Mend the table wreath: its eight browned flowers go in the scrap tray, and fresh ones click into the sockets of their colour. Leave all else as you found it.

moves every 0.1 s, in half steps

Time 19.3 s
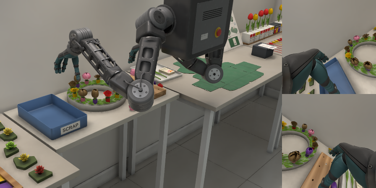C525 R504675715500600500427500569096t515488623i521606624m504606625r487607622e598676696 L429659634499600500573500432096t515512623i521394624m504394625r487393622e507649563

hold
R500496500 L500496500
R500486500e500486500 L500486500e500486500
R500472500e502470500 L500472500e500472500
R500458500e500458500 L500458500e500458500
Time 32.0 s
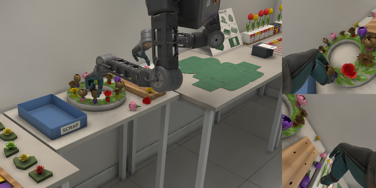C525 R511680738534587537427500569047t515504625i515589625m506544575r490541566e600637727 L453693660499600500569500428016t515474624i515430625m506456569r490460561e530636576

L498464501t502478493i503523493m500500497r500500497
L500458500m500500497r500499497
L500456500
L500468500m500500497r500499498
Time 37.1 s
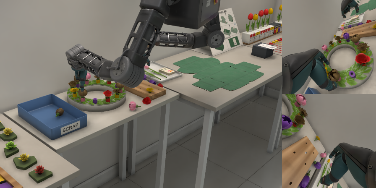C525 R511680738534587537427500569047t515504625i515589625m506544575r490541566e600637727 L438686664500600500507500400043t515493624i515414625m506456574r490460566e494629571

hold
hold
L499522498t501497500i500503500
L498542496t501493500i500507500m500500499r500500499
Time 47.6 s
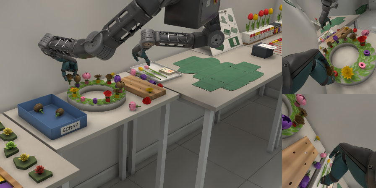C525 R511680738534587536427500569047t515504625i515589625m506544575r490541566e600637727 L417684682500600500435500424018t515476624i515432625m506455565r490459558e465618611

L453496403500466500500
L448500398500464500500
L447502397500462500500
L450508398500462500500
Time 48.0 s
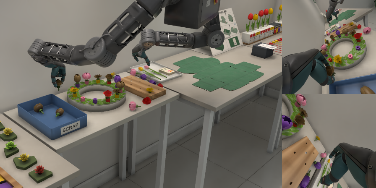C525 R511680738534587536427500569047t515504625i515589625m506544575r490541566e600637727 L407684661500600500456500410018t515476624i515432625m506455565r490459558e466620596

L452518401500464500500
L460544417500464500500
L469570437500464500500
L485586465500468500500
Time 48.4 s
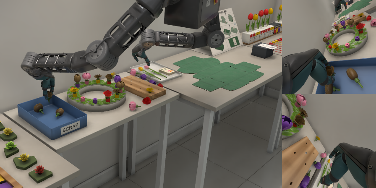C525 R511680738534587536427500569047t515504625i515589625m506544575r490541566e600637727 L400694645500600500480500402018t515476624i515432625m506455565r490459558e469621589

L495580489500474500500
L501550502500484500500
hold
L499502498
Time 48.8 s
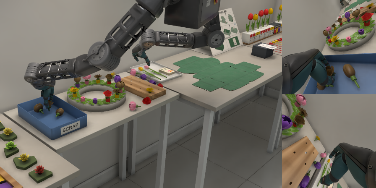C525 R511680738534587537427500569047t515504625i515589625m506544575r490541566e600637727 L399703645500600501490501401018t515476624i515432625m506455565r490459558e470623592

hold
L500500500
Lt500497500i500503500
L500498500t499500500i500501500
Lt500502500i500498500
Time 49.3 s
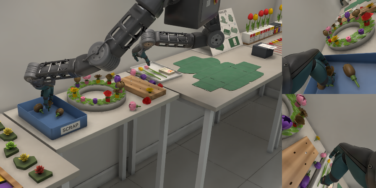C525 R511680738534587537427500569047t515504625i515589625m506544575r490541566e600637727 L399702645500600500490500401019t515477624i515431626m506455565r490459558e470623592

L500498500t500504500i500496500
Lt500510500i500488500m500501502r500501502
Lm500501505r500501505
Lm500500506r500501506
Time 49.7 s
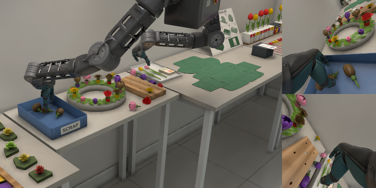C525 R511680738534587537427500569047t515504625i515589625m506544575r490541566e600637727 L399702645500600500490500401033t514486624i515420626m506456568r490460561e470623591

Li500498500m500500506r500500505
Lm500500505r500500503
Lr500500502
L500498500
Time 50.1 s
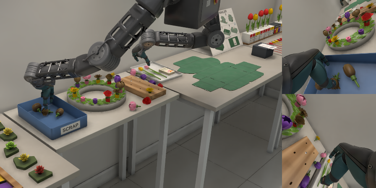C525 R511680738534587537427500569047t515504625i515589625m506544575r490541566e600637727 L399702645500600500490500401035t514488624i515419626m506456574r490460565e470623591

L500494500
L500476500
L500450500500498500500e505494464
L500424504
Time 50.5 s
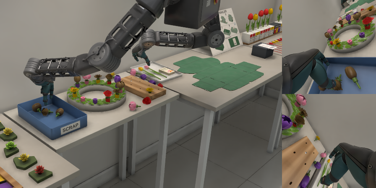C525 R511680738534587537427500569047t515504625i515589625m506544575r490541566e600637727 L399695645500600500490500400035t514488624i515419626m506456574r490460566e471622588

L504406513500496500500
L514414538500494500500
L529438568500492500500
L540466592499492498500
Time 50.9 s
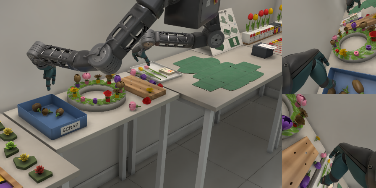C525 R511680738534587536427500569047t515504625i515589625m506544575r490541566e600637727 L403680654500600500495500400035t514488624i515419626m506456574r490460566e473622582

L544482603502492499500
L542490604502494499500
L544496603500494500500
L544500603500494500500
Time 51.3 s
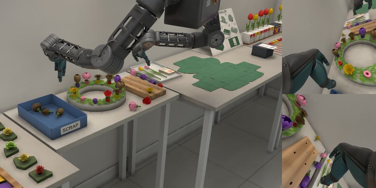C525 R511680738534587537427500569047t515504625i515589625m506544575r490541566e600637727 L412679675500600500500500400035t514488624i515419626m506456574r490460566e474625590

L545500605500492500500
L544502603500492500500
L542502604501492502500
L539510592501494502500
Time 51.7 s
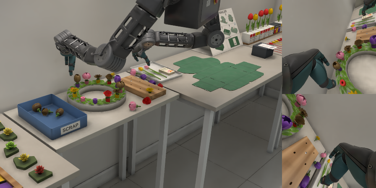C525 R511680738534587537427500569047t515504625i515589625m506544575r490541566e600637727 L420679696500600500505500400035t514488624i515419626m506456574r490460566e475627602

L532522574500494500500
L520524546500496500500
L510514520
L502504504
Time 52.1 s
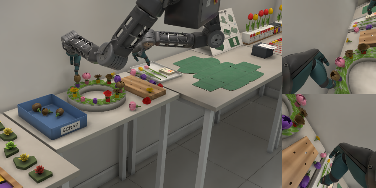C525 R511680738534587537427500569047t515504625i515589625m506544575r490541566e600637727 L424683705500600500507500400035t514488624i515419626m506456574r490460566e477628609

hold
hold
L501528497t500496500i500504500
L501554497t501495500m500500499
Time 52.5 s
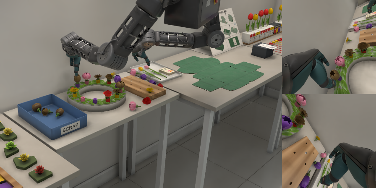C525 R510680738534587537427500569047t515504625i515589625m506544575r490541566e600637727 L424686704500600500507500400033t514486624i515421626m506456574r490460566e477629610

L503562496t500496500m500500501
L500544500t501496499i501505499m499500500
L498524501t500499500i500500499m500500501
Lt500501500i500499500
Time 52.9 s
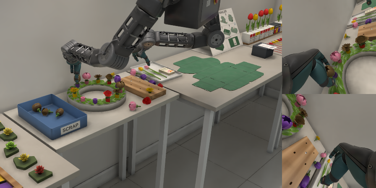C525 R511680738534587537427500569047t515504625i515589625m506544575r490541566e600637727 L424694704500600500507500400027t515482624i515424625m506456574r490460566e478629612

hold
hold
Lt500494500i500506500
Lt500488500i500512500
Lt500488500i500512500
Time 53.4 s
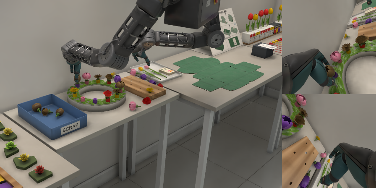C525 R511680738534587537427500569047t515504625i515589625m506544575r490541566e600637727 L424694704500600500507500400021t515478624i515428626m506456575r490460566e478629612

Lt500497499i500504499m500500499
Lt501492498i502510497m500500497r500500498
Lt502482495i503519494r500500497
Lt502479494i503522493m500500497
L502496499i503522493m500500497r500500497
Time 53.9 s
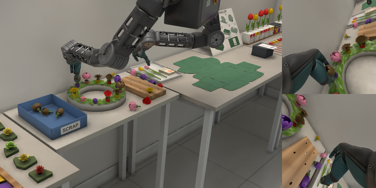C525 R511680738534587537427500569047t515504625i515589625m506544575r490541566e600637727 L424694704500600500507500400015t515474624i515431625m507456572r490460563e478629612

L500488500t501478493i503524492m500500497r500500497
L500478500t502478493m500500497
L499468498m500500497r500499497
L499460498
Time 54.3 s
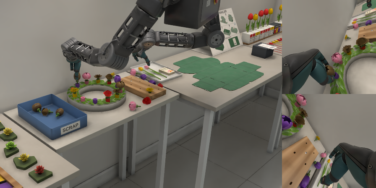C525 R511680738534587537427500569047t515504625i515589625m506544575r490541566e600637727 L424691704500600500507500400015t515474624i515432625m507456568r490460560e478629611

L500454500m500500497r500499497
L500466500
L500486500m500500497r500499498
hold
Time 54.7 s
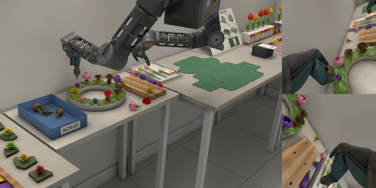C525 R511680738534587536427500569047t515504625i515589625m506544575r490541566e600637727 L424684704500600500507500400015t515474624i515432625m507456564r490458557e477629609

hold
Lt502478493m500499499r500499499
L499492489500498500500t502481495i504521494
L500476469500494500500t501483495i503518495
L501470437500492500500t501485496i503517496
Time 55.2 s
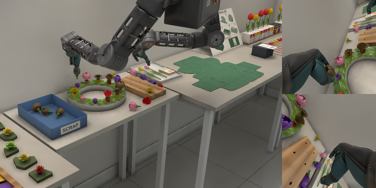C525 R511680738534587537427500569047t515504625i515589625m506544575r490541566e600637727 L424682702500600500509500400016t515474624i516431625m507455563r490457555e478629606

L503480410500490500500t501486496i502516496
L502492390499488498500t501487497i502515496
L502498386499488498500
L500498386500488500500t501488497i501514496
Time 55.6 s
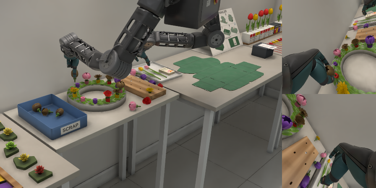C525 R511680738534587536427500569047t515504625i515589625m506544575r490541566e600637727 L424679681500600500516500401016t515475624i516432625m507455563r490457555e482630588

L500500386500488500500i501513497
L501502384500488500500
L501502384499488498500e537480413
L502504386500488500500e540476418
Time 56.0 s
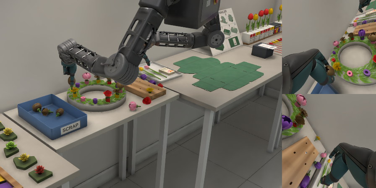C525 R511680738534587536427500569047t515504625i515589625m506544575r490541566e600637727 L425679658499600500525500403017t515475624i515431625m507455563r490457555e489627569

L502506386500488500500e539470421
L502512386500488500500e539464425
L501522388499488498500e539464434
L503544405499488498500e537478457
